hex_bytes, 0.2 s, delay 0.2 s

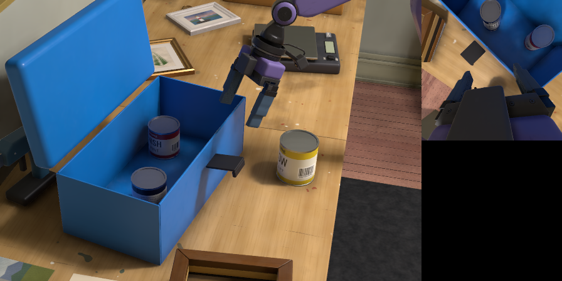R 79 769 1216, -36 91 -22, -51 1 86, 94. Camera 1864, 1 57 82, 100 -2 0

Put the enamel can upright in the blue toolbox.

5B77BF7EE76B7C1909000
